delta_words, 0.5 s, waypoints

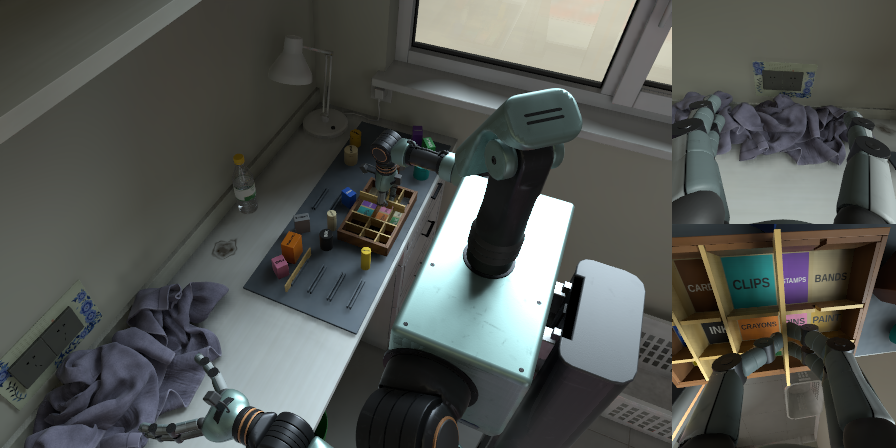R 140 1139 1115, 6 99 10, 44 -11 89, 0, tips 0 -7 145, 12 7 147, -12 8 146. L -296 894 396, -88 19 43, 44 0 90, 126, tips 0 75 145, 12 -74 147, -12 -74 147. Base. Camera 1210, -1 74 67, 100 1 0

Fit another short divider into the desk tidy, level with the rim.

R left 1 down 5 tipnear 1 tipright 1t500529481i500475485m500475486 L right 0 tipaway 0 B500500500
